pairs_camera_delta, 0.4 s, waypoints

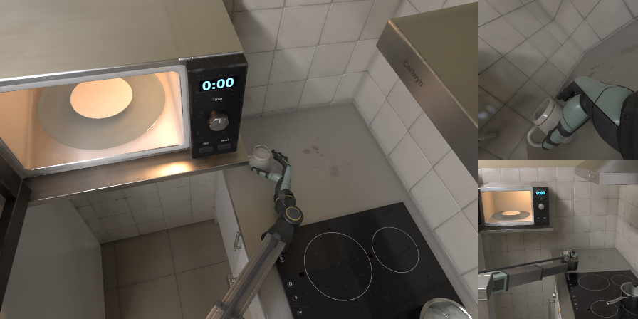R 91 7 1201, -70 -53 48, 72 -54 44, 89, tips 15 -5 125, 21 96 127, 4 101 125, -12 102 121. Camera 1045, 8 -56 -83

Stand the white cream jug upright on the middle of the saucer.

position x=-15 y=-12 z=+8 grip=+4 thumb thumb_x=+0 thumb_y=-2 thumb_z=-1 index index_x=+0 index_y=+6 index_z=-2 middle middle_x=+0 middle_y=+0 middle_z=+0 ring ring_x=+0 ring_y=+0 ring_z=+1
